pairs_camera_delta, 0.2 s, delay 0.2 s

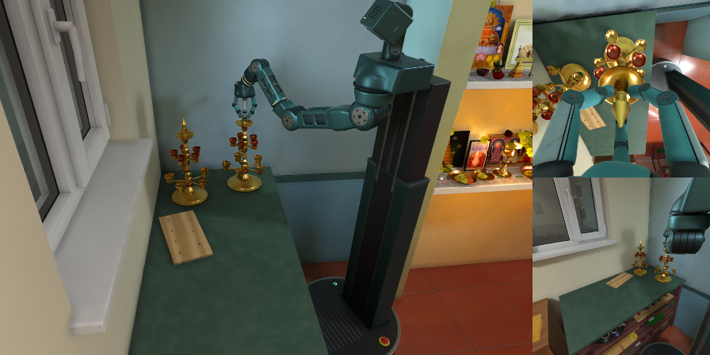R -98 -279 1729, -3 86 52, 89 26 -38, 24, tips 0 -21 153, 18 10 152, -16 9 153. Base. Camera 1019, 3 -86 -51

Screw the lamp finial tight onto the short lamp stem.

position x=+0 y=+0 z=+0 rotation rx=+0.1 ry=+0.5 rz=+0.0 grip=+9 thumb thumb_x=+0 thumb_y=-5 thumb_z=+0 index index_x=+3 index_y=+2 index_z=+0 middle middle_x=-4 middle_y=+2 middle_z=-1 | base forward=+0 left=+0 turn_left=+0.0
